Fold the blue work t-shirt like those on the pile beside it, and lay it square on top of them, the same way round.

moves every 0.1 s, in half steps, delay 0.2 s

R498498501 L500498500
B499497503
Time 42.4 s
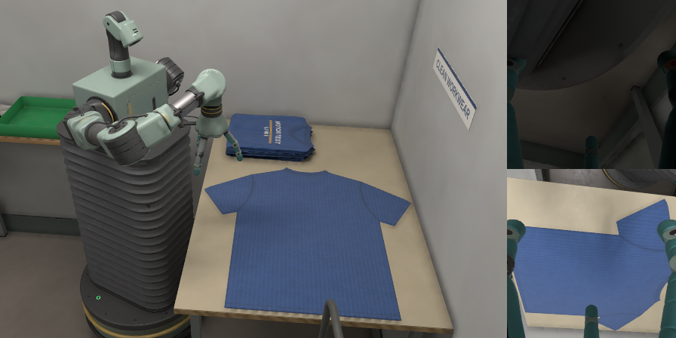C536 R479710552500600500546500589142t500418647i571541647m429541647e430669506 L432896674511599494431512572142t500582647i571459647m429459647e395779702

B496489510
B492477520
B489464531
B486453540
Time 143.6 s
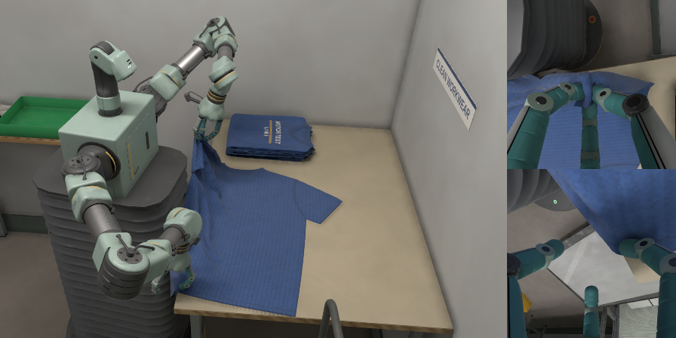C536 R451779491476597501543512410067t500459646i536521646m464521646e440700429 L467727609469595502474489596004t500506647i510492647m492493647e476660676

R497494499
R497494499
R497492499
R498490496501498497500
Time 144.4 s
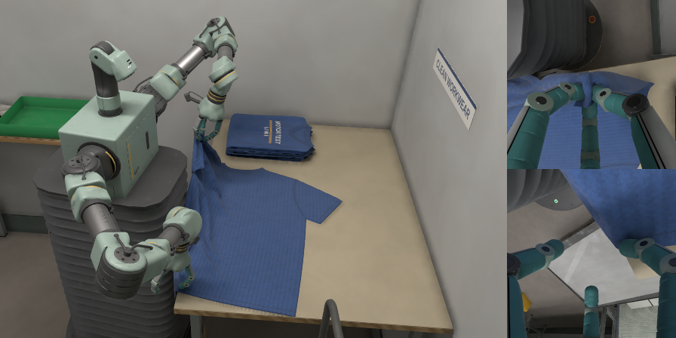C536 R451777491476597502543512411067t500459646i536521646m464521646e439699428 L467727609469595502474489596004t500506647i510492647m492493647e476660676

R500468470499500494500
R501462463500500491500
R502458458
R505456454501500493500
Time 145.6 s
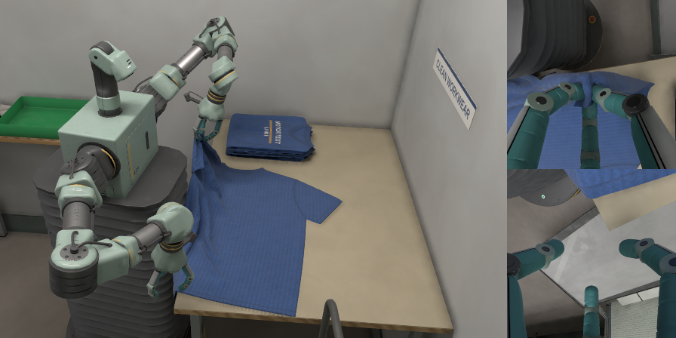C536 R453762475485599501544508411067t500459646i536521646m464521646e418690421 L467727609469595502474489596004t500506647i510492647m492493647e476661676

hold
hold
R506496506t500492500i507504500m493504500
R513496511499500498500t500483500i514508500m486508500
R524494519501500497500t500478500i519511500m481511500
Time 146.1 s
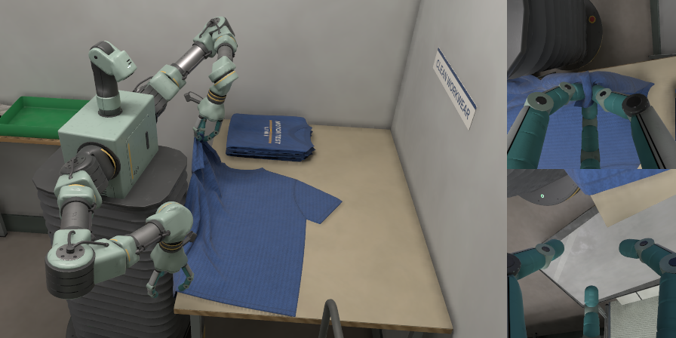C536 R453761474486599501544507411068t500458646i536521646m464521646e417690420 L467727609469595502474489596004t500506647i510492647m492493647e477660676

R531492524500500496500m486508500e544484515 L500500500
R542490532500500496500 L501500502
R552490538499500494500 L503500501
R562490544501500493500 L503500501
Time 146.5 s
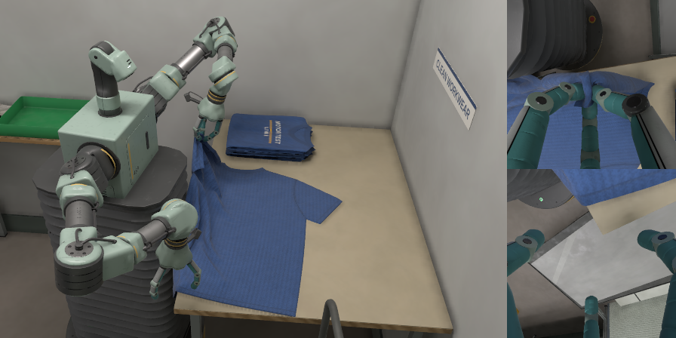C536 R457760477487599501544507411111t500436647i555532647m445532646e421689422 L467727608469595502474489596004t500506647i510492647m492493647e477660676

R568490547500500491500 L503502501
R574492549500500491500 L503502501
R576492548500500491500 L503502501499500498500
R577494547500500491500 L503502501
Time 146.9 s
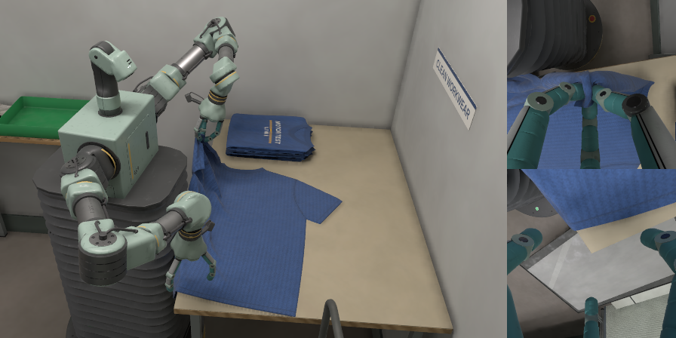C536 R468759484491600501544505411114t500435647i556532646m444532646e432686426 L468727608469595502474489596004t500506647i510492647m492493647e477661676

R576494545500500491500 L501502502
R577496543500500491500 L501500502
R578496540500500491500 L501500502
R579498537500500491500 L503500501
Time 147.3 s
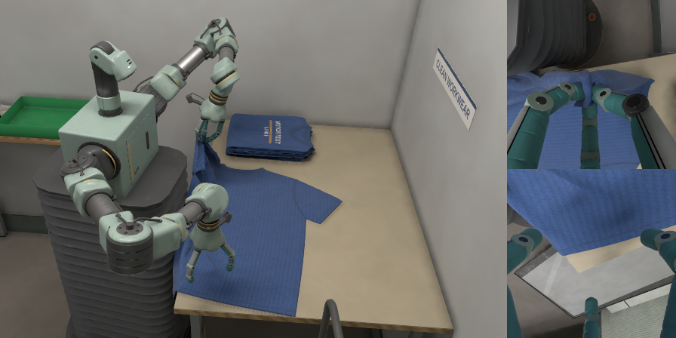C536 R480758491495600500545503411114t500435647i556532646m444532646e444685432 L468728609470595502474490596004t500506647i510492647m492493647e477661676

R581500536 L503502501501500497500
R587504535 L503502501
R593508534 L503502501
R597514532499500498500 L503500501
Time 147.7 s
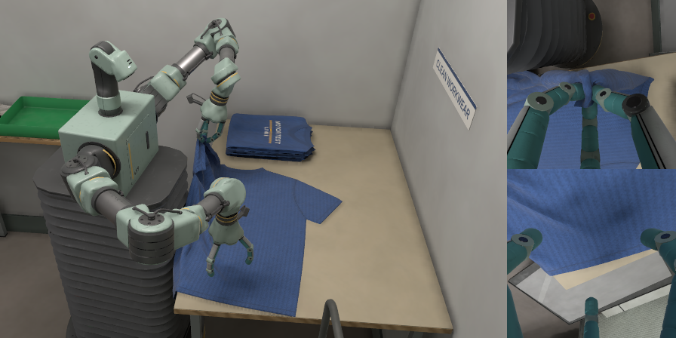C536 R494758497499600500545501411114t500435646i556532646m444532646e454685439 L469728609470596502474490596004t500506647i510492647m492493647e477662677

R598520531 L503500501
R595528529 L502500499
R589532527 L502502499
R575538521501500497500 L502502499499500498500
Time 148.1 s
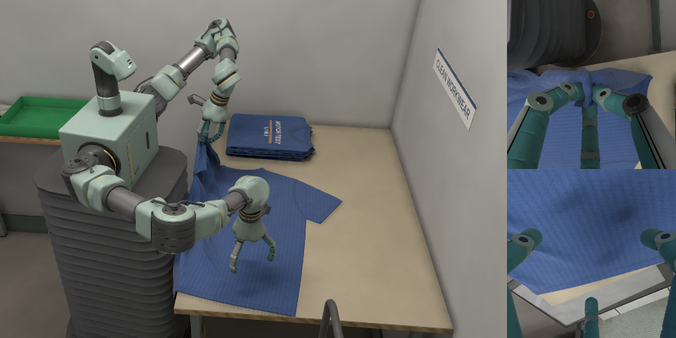C536 R510761503499600500545500411114t500435646i556532646m444532646e465686449 L470729609471596502474490596004t500506647i510492647m492493647e477662676

R561540517 L502500499
R541544512 L502500499
R527546508 L502500499
R514548504
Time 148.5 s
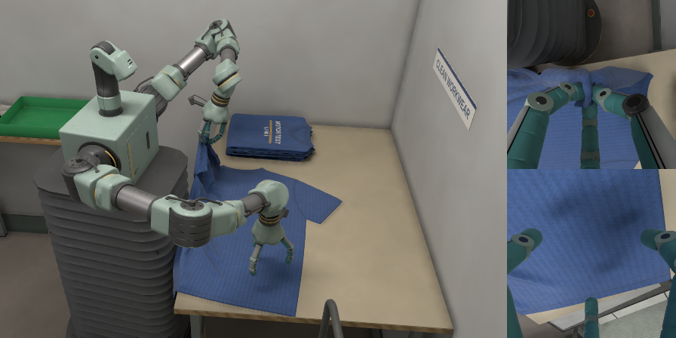C536 R522767506499600500545500410114t500435646i556532646m444532646e473691458 L471730609472596502473490596004t500506647i510492647m492493647e478662677

R507548501 L500500500
R503542501
R500534500
R498520501 L499498498
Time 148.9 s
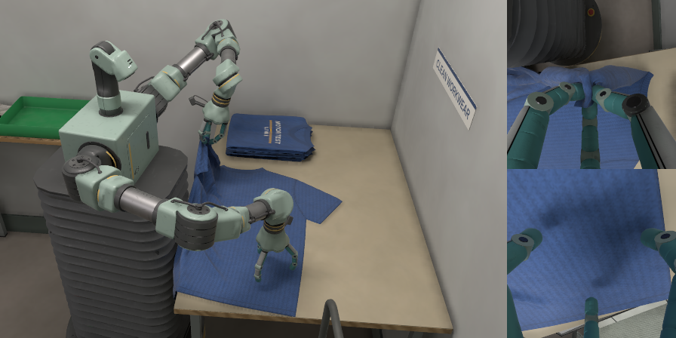C536 R526775507500600500545500410114t500435646i556532646m444532646e475696461 L471730609472596502473490596004t500506647i510492647m492493647e478663677

hold
hold
hold
hold
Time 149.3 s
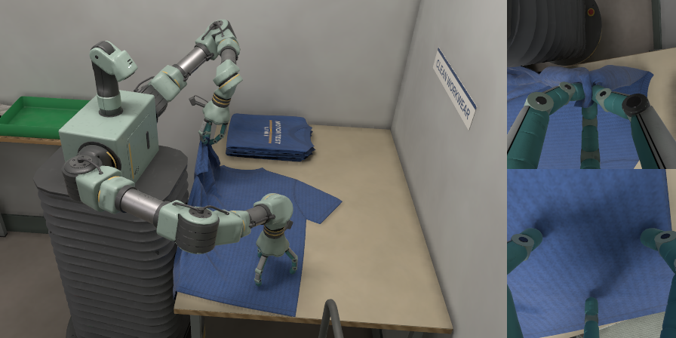C536 R526779508500600500545500410114t500435646i556532646m444532646e476699462 L472730609472596502473490596004t500506647i510492647m492493647e478663677

hold
R496498497
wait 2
R498498496
R498500496
R497502499
R497502499
R497502499
